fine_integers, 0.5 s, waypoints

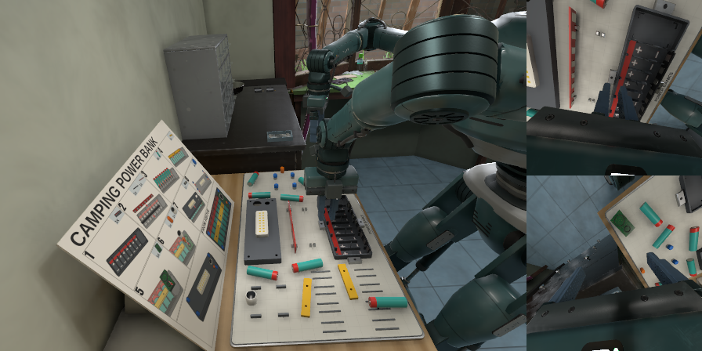R 353 -313 137, 0 0 -100, 35 94 0, 110. L 387 2 54, 2 0 -100, -100 1 -2, 16. Base. Camera 530 539 499, 0 -86 -52, -100 3 -5
35310,-31265,13688,-5564,-30889,14,11000,38680,215,5378,-21967,22229,-278,1562,0,0,0

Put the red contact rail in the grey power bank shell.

35315,-31277,13676,-5564,-30885,10,11000,46813,-878,5173,-22095,22398,-93,1562,-6,-3,0
